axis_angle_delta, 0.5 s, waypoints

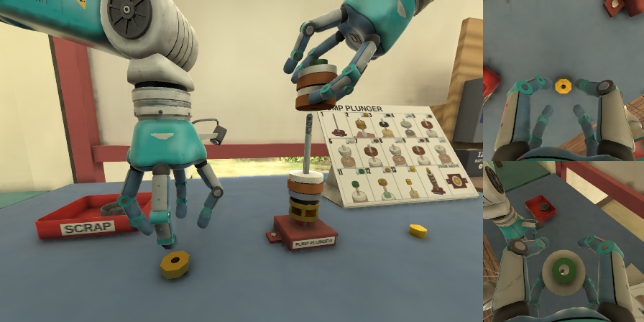R 454 -47 252, 27 71 -65, 51 -68 -53, 67, tips 0 -37 123, 37 0 123, 0 43 123, -43 0 123. L 354 123 66, 2 -2 -100, 30 -95 3, 50, tips 0 32 123, 32 0 123, 0 -31 123, -31 0 123. Base. Head 8 10. Camera 171 13 178, 98 14 -17, 14 -99 0

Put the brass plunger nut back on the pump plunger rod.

right position: 0.0 0.7 0.0; rotation: 0.52 -0.82 -0.23 0.2; gripper: 5.2; thumb: 0.0 0.0 0.0; index: 0.0 0.0 0.0; middle: 0.0 -4.1 -1.6; ring: 4.0 0.0 -1.5
left position: -0.2 0.2 -0.2; rotation: 0.73 0.29 0.62 2.1; gripper: 5.0; thumb: 0.0 0.0 0.0; index: 0.0 0.0 0.0; middle: 0.0 0.0 0.0; ring: 0.0 0.0 0.0
